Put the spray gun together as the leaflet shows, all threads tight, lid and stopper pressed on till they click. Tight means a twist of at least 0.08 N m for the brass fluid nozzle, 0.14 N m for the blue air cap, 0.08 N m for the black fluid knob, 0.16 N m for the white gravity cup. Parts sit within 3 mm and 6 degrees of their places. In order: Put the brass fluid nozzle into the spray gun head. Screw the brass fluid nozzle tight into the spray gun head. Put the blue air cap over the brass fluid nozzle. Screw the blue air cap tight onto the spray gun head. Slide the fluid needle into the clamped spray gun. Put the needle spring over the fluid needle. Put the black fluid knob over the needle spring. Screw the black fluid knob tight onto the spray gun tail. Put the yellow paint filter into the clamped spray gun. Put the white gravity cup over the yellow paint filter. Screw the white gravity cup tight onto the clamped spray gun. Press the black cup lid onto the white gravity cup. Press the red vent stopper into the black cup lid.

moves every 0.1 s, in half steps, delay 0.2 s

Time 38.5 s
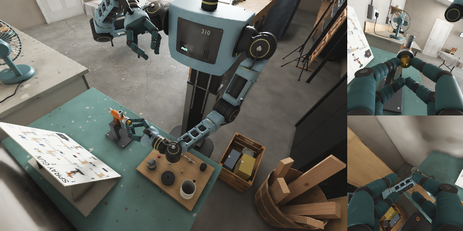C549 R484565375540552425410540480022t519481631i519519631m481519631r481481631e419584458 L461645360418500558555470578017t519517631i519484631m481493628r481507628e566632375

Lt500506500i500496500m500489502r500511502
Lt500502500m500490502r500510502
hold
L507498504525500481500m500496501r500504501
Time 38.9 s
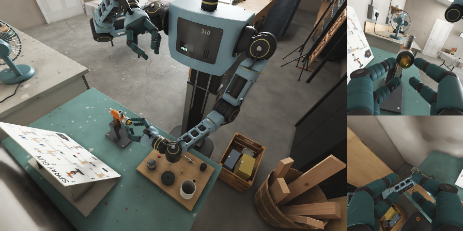C549 R483565375540552425410540480022t519481631i519519631m481519631r481481631e419584458 L461645360418500558555470578028t519522631i519478631m481483630r481517630e566632375

L509494509561500455500
L513488513591500436500
L511484512604500427500
L511482512608500424500e511504504
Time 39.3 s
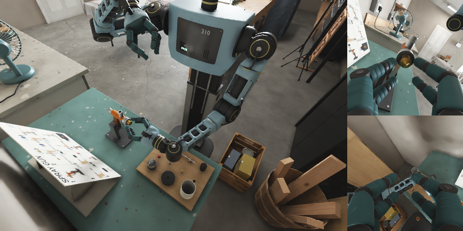C549 R483565375540552425410540480022t519481631i519519631m481519631r481481631e419584458 L462644361418500558542431559027t519521631i519478631m481479631r481521631e567632375

L508480509608500422500e508502503
L505478504608500422500e504502499
L504476501610500423500e502500494
L501478498610500423500e499498491
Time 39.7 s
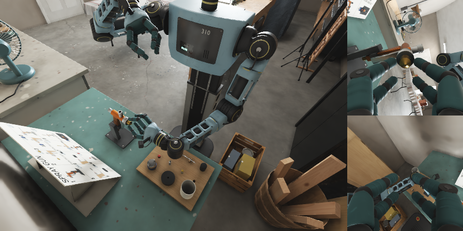C549 R484565375540552425410540480022t519481631i519519631m481519631r481481631e419584458 L463641363419501558505401509027t519521631i519478631m481479631r481521631e570633376

L497478495610500423500e498496487
L497480491610500423500e495494484
L494482487608500422500e491494482
L492488487608502422500
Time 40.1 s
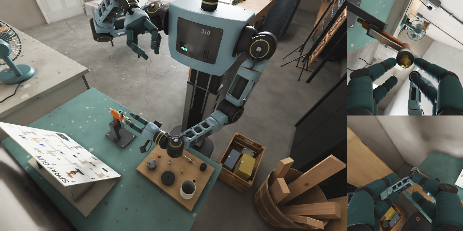C549 R484565375540552425410540480022t519481631i519519631m481519631r481481631e419584458 L462638362419500558462425447027t519521631i519478631m481479631r481521631e570633374

L490492486608502422500
L491494484610500423500
L491498482608500422500
L491502484608500422500e486490485
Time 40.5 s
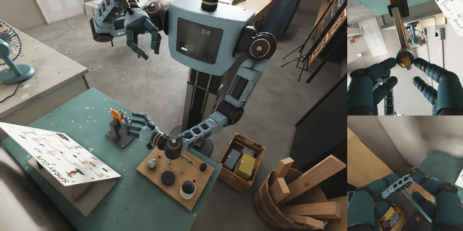C549 R483565375540552425410540480022t519481631i519519631m481519631r481481631e419584457 L460636359419500559441496419027t519521631i519478631m481479631r481521631e568631371

L492508485608500422500e484490486
L494512487608500422500e485490489
L495514490608500422500
L496516492608500422500
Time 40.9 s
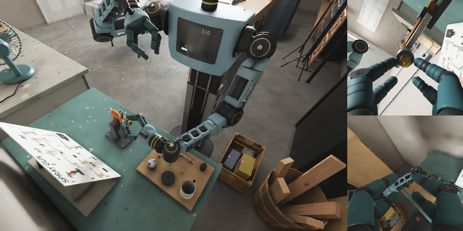C549 R484565375540552425410540480022t519481631i519519631m481519631r481481631e419584457 L459638356419500558458570442027t519521631i519478631m481479631r481521631e566630368

L497520495608500422500
L501520498608500422500
L504520501608500422500e499498496
L506520506608500422500e502502501
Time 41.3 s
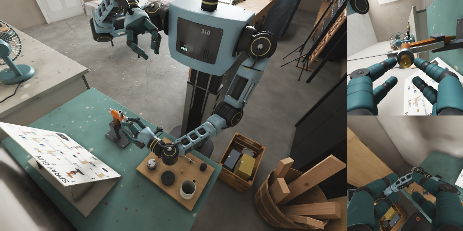C549 R484565375540552425410540480022t519481631i519519631m481519631r481481631e419584458 L458641355419500558500600501027t519521631i519478631m481479631r481521631e565628366

L509518509608500424500e506502502
L509512509583500441500e506502500
L506506506547500467500
hold
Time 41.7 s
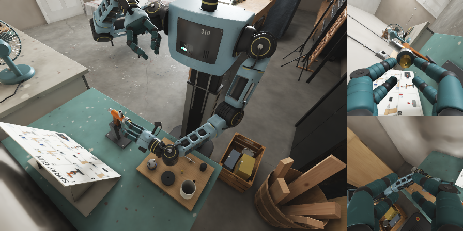C549 R484565375540552425410540480022t519481631i519519631m481519631r481481631e419584458 L459644356418500558541571558027t519521631i519478631m481479631r481521631e566629366

hold
L502498501
Lt500498500i500502500m500501500r500499500
Lt500492500i500508500m500508500r500492500
Lt500495499i500508498m500508498r500492498
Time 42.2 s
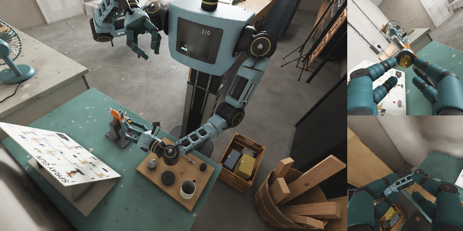C549 R483565375540552425410540480022t519481631i519519631m481519631r481481631e419584458 L459645356418500558544564563026t519521631i519479631m481479631r481521631e566629366

Lt500495500i500504500m500504500r500496500
Lt500501500i500504501m500504501r500497501
Li500498501m500502501
Lm500503501r500497501
Lt500494498i500508497m500506498r500494498
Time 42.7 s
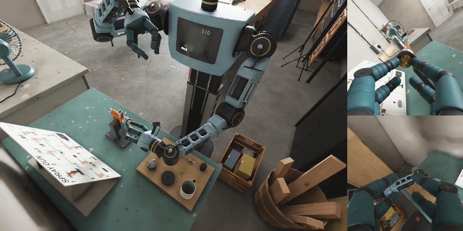C549 R484565375540552425410540480022t519481631i519519631m481519631r481481631e419584458 L459645356418500558544564563017t519517631i519484631m481486631r481515631e566629366

Lt500487495i500519492m500515492r500485492
Lt500481492i500528486m500523487r500477487
Lt500482492
L501494496473500518500
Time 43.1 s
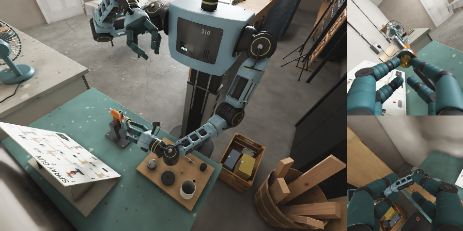C549 R483565375540552425410540480022t519481631i519519631m481519631r481481631e419584458 L459645357418500558544564563013t519515630i519486631m481495627r481506628e566629366

L500488494437500544500
L498482493406500566500
L498478493394500576500
L501476496391500580500
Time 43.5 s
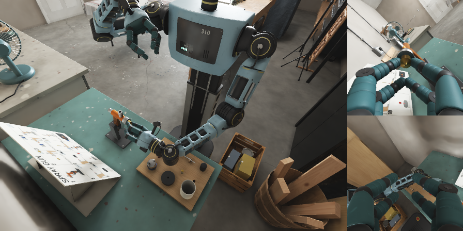C549 R483565375540552425410540480022t519481631i519519631m481519631r481481631e419584458 L458643356418500558528587539013t519515630i519486631m481495627r481506627e566628366

L504476499389500579500e493502508
L507478504389500579500
L508478507389500579500
L511480510389500579500
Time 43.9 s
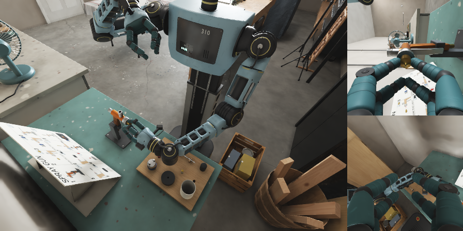C549 R483565375540552425410540480022t519481631i519519631m481519631r481481631e419584458 L458639355419500558482595475013t519515630i519486631m481495627r481506627e565629367

L513484513389500579500
L515488513391500580500
L516492516391500580500e506510519
L516496516389500579500e508510522
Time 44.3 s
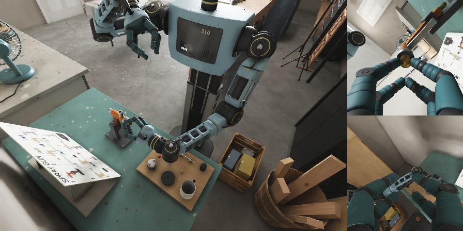C549 R483565375540552425410540480022t519481631i519519631m481519631r481481631e419584458 L459637357419500558450551430013t519515630i519486631m481495627r481506627e567630369

L516500516389500579500e508510522
L516504516389500579500
L514508515389500579500
L513512513389500581500
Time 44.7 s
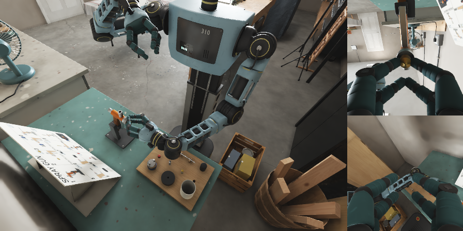C549 R483565375540552425410540480022t519481631i519519631m481519631r481481631e419584458 L461636360419500558444471422013t519515630i519486631m481495627r481506627e569632373

L511516510391500580500
L509514505413500564500
L501494498530500479500
hold
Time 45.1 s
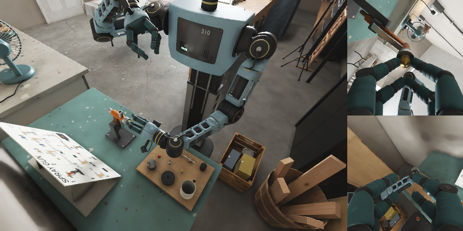C549 R483565375540552425410540480022t519481631i519519631m481519631r481481631e419584457 L463639363419500558474411464013t519515630i519486631m481495627r481506627e570633375

hold
hold
hold
L505504504464500526500e497502509
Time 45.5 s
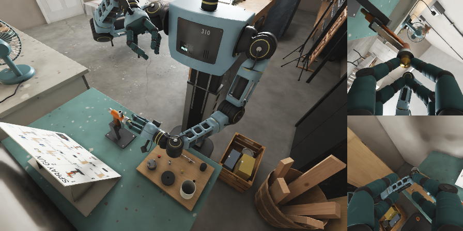C549 R483565375540552425410540480022t519481631i519519631m481519631r481481631e419584457 L462638362419500559461425447013t519515630i519486631m481495627r481506627e570632373

L507510504429500550500
L507512504422500556500
L505510504436500546500
L504508501450500536500
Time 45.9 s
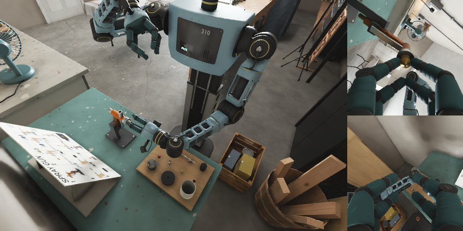C549 R483565375540552425410540480022t519481631i519519631m481519631r481481631e419584458 L463639363419501558476409468013t519514630i519486631m481495627r481506627e570633375

L504506501456500532500
L504506499458500530500
L503506499458500530500
L503506499458500530500
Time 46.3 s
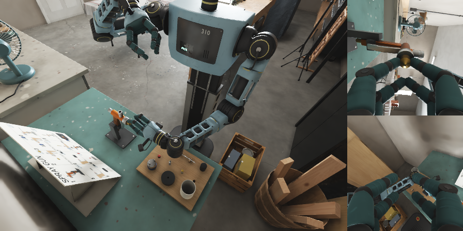C549 R483565375540552425410540480022t519481631i519519631m481519631r481481631e419584457 L463641363419501558497400498013t519515630i519486631m481495627r481506627e570633375

L503506499460500531500
L501504498468500525500e491500508
L501502498477500518500
L503500499483498513500
